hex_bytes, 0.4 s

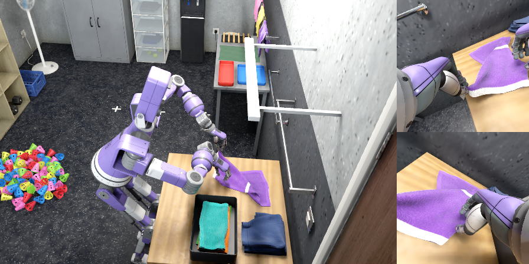R 175 1552 1396, 3 100 -1, 94 -3 -35, 30, tips 15 24 125, 21 69 126, 4 70 125, -13 69 122. L 171 1528 1598, 6 96 -27, -99 9 9, 0, tips 15 -37 126, 22 -53 126, 9 -51 126, -13 -47 122. Base. Camera 2391, 1 66 75, 100 -2 0

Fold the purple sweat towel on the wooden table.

9036CB87880F803687AE6800800800800800800800800800800800800800800800800800800FFF800800800800800800800800800800800800800800800
